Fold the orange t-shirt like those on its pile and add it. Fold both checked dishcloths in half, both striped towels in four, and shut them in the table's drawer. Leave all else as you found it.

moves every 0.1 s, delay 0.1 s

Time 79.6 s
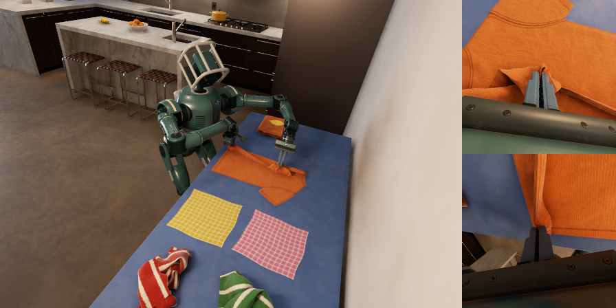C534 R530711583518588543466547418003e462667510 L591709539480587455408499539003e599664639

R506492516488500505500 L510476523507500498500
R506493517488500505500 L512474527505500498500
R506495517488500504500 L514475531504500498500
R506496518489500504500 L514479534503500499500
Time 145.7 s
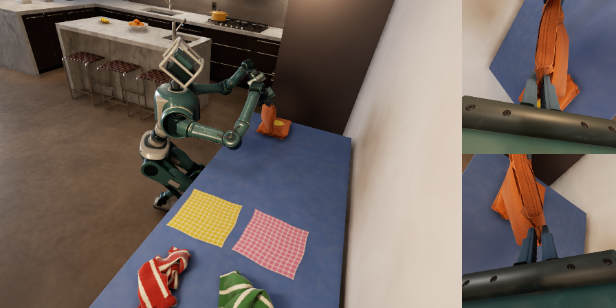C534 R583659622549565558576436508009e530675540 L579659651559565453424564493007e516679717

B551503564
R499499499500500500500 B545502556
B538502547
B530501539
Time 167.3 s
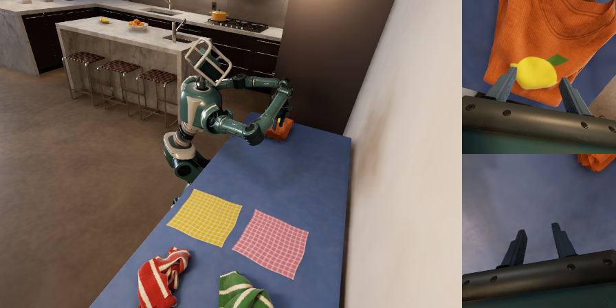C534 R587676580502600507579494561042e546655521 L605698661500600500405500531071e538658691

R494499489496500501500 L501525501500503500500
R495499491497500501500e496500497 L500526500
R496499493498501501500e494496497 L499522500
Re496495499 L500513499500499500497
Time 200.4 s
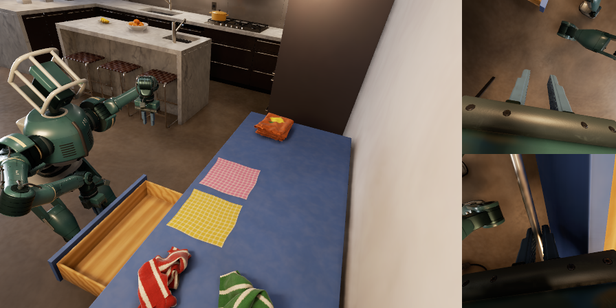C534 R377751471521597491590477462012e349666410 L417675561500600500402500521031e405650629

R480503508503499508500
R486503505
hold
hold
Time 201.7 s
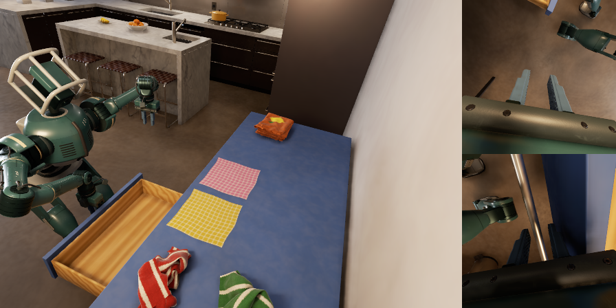C534 R372751474513599495591486462030e348666410 L417675561500600500402500521031e405650629

R500467500e490476498
R500467500500499500500
R500467500
R500469500
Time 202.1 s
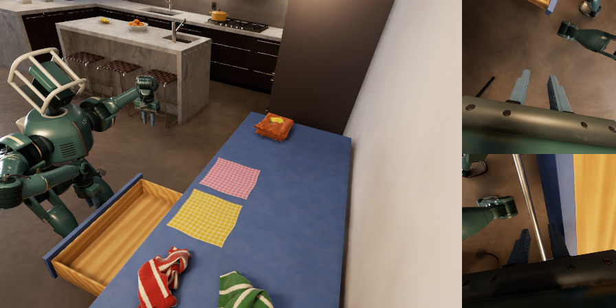C534 R372736474513599495592486462030e344657409 L417675561500600500402500521031e405650629

R500481500
R500494500
hold
hold
hold
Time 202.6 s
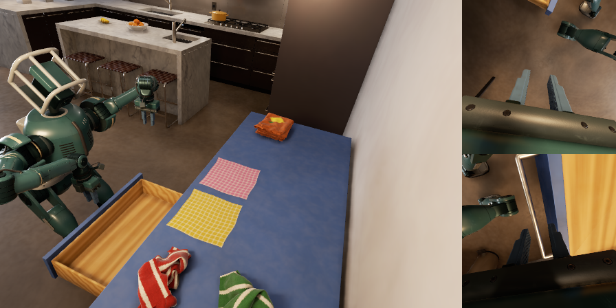C534 R372730474513599495592486462030e341653408 L417675561500600500402500521031e405650629

hold
R501501500
hold
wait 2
R507495498501500499500 L504502493499501500500
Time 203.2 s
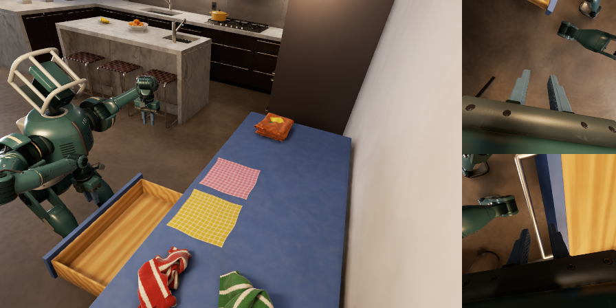C534 R372730474513599495592486462030e341653408 L417675561500600500402500521031e405650629

R515489495502500499500 L509504485498502499500
R524483493503500499500 L514507478497502498500
R530479492503499498500e492494498 L518509473496503498500
R534476491503499498500e493493498 L521510468495503498500
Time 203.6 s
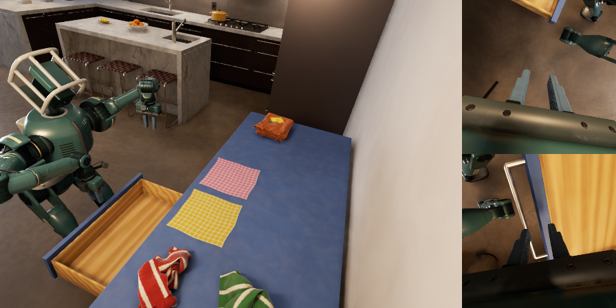C534 R380724471514599498592486462030e338653407 L421677553501600496403502524031e407649625

R537474490504500498500e496495500 L522510465494504498500
R538473489504500497500e498497500 L523511465494504498500
R538473489504499497500e502497502 L523511465494504498500
R538473490504499498500e506497504 L523511464494504498500
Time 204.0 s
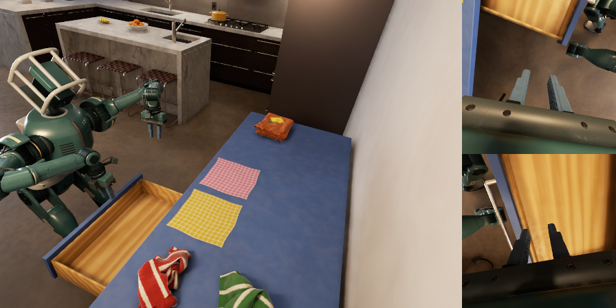C534 R396712466518598504591485462030e336650407 L431682538503599488405506529031e413649616

R539474490504499498500e508497505 L523511464494504497500
R539474490504499497500e509497506 L523511465494504497500
R538474490504499497500 L522510465494504497500
R534475490504500497500 L520509467494503498500
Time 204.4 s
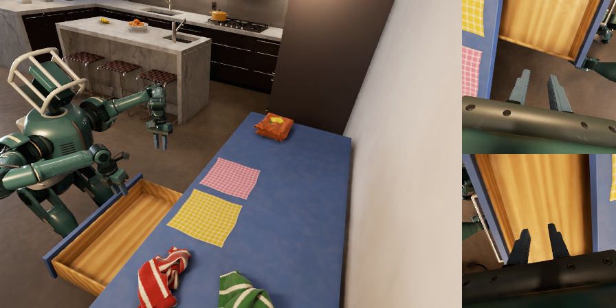C534 R413700461521597511591484463030e340649409 L440687521505598479407512534031e419651605

R531478491504500498500 L518508471495503498500
R525483493503500498500 L514506477496503498500
R518488496502500498500 L511504483497502499500
R509493498 L505502491
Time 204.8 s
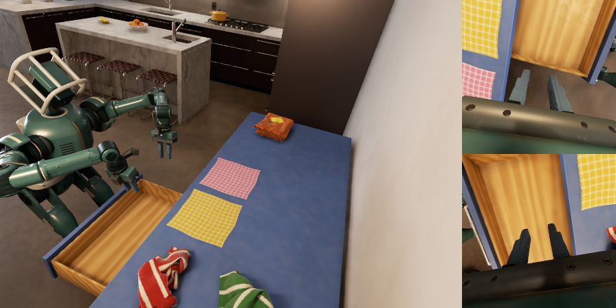C534 R425692457524596516591483462030e345648413 L447690509506596472409516538031e422653596

L501501498499500499500
hold
hold
B501500500
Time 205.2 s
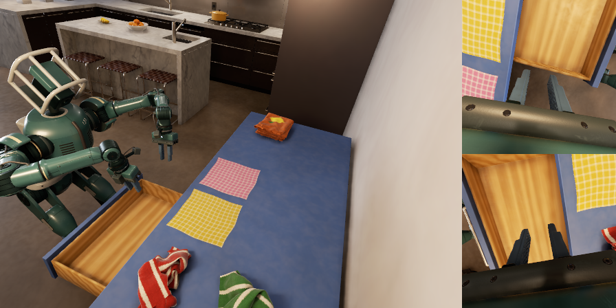C534 R427690457525595516591483462030e346648413 L447690508506596471409518538031e423654594

B509500500
B523500499
B538500499
B549500498
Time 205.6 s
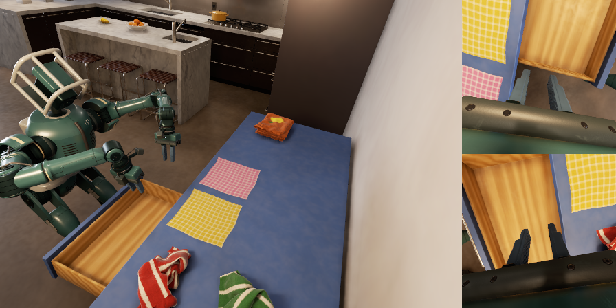C534 R432690455525595516591482462030e350648412 L453690506507595471409518538031e427654593

B554500498
B555501498
B550501499
B540500499
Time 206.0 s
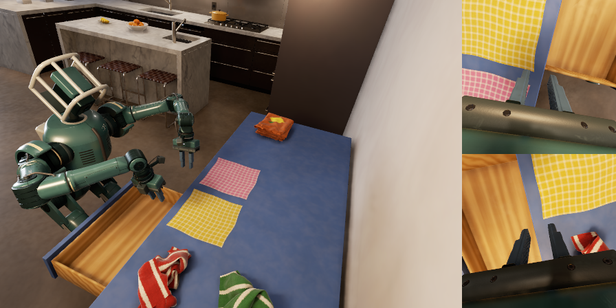C534 R454691445525595516591483461030e371648403 L476690496506596471409518538031e449654584

R499499500 L499499500 B526500499
B511500499
hold
hold
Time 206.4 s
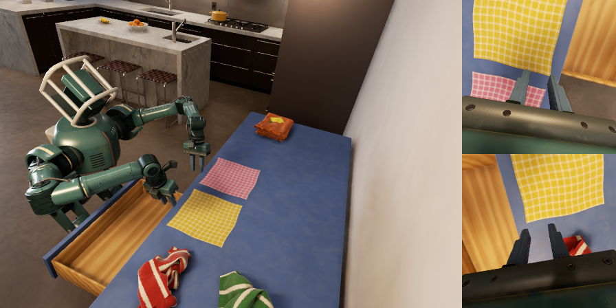C534 R464691441525596516591483461030e382648398 L485690492506596471409517538031e461654578

hold
hold
hold
hold
R509509497501500502500 L509509497501500502500
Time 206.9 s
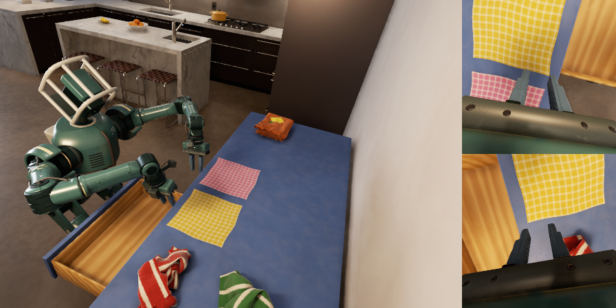C534 R463690441525595516591483461030e382648398 L484690492506596471409518538031e460654579

R520518494501500504500 L519518493501500504500
R529526491502499505500 L528526490502500505500
R533529490502499506500 L532529489502499506500
R534531489502500506500 L533531488503499506500
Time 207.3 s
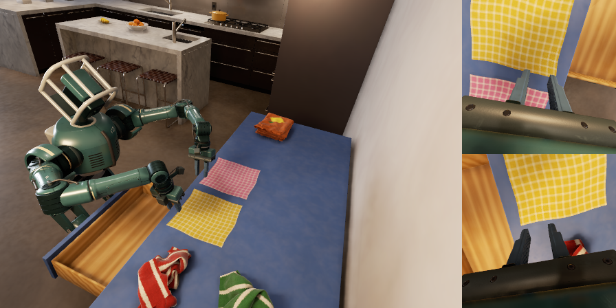C534 R471697439520596518592488462030e389652401 L492697489501596473409512539031e462657572

R534531489502500506500 L533531489503500506500
R529526490502500505500 L529526491502500505500
R523520493501500504500 L522520493501500504500
R513510497 L512511496
